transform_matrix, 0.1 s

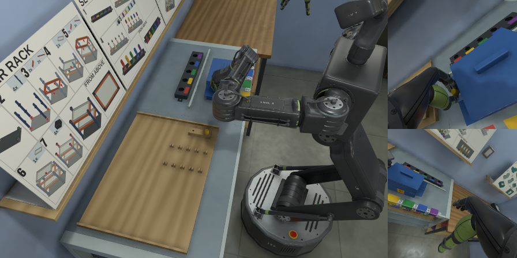R 314 -373 1167, 0 0 -100, 100 0 0, 96, tips 15 -12 123, 21 106 124, 4 106 125, -13 107 122, -28 104 102. L 482 24 926, -2 -4 -100, -96 -29 3, 11, tips 14 -34 124, 24 -60 126, 6 -59 125, -10 -42 57, -22 -42 52. Base. Camera 112 956 1778, 32 -58 -75, -88 -48 0
right matrix: 0.000 1.000 -0.001 0.314 1.000 0.000 0.001 -0.373 0.001 -0.001 -1.000 1.167; gripper: 0.096; thumb: 0.015 -0.012 0.123; index: 0.021 0.106 0.124; middle: 0.004 0.106 0.125; ring: -0.013 0.107 0.122; little: -0.028 0.104 0.102
left matrix: 0.290 -0.957 -0.021 0.482 -0.957 -0.289 -0.037 0.024 0.029 0.031 -0.999 0.926; gripper: 0.011; thumb: 0.014 -0.034 0.124; index: 0.024 -0.060 0.126; middle: 0.006 -0.059 0.125; ring: -0.010 -0.042 0.057; little: -0.022 -0.042 0.052
base: 0.000 0.000 0.000

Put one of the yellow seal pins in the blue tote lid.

right matrix: 0.000 1.000 -0.001 0.314 1.000 0.000 0.002 -0.374 0.002 -0.001 -1.000 1.167
left matrix: 0.290 -0.957 -0.019 0.482 -0.957 -0.289 -0.034 0.024 0.027 0.028 -0.999 0.920; gripper: 0.000; thumb: 0.015 -0.041 0.122; index: 0.023 -0.055 0.124; middle: 0.006 -0.055 0.124; ring: -0.010 -0.043 0.057; little: -0.021 -0.042 0.052
